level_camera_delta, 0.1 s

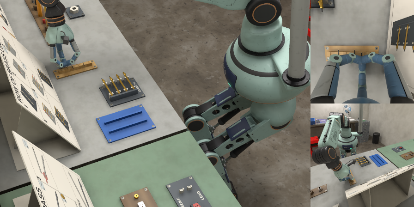R -266 1182 1351, 16 93 -33, -98 19 4, 0, tips 0 -6 132, 6 2 132, -5 3 132. Camera 2005, 2 71 71, 100 -4 0

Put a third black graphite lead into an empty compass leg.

R512490500503500501508t500513490i482491484m519489483
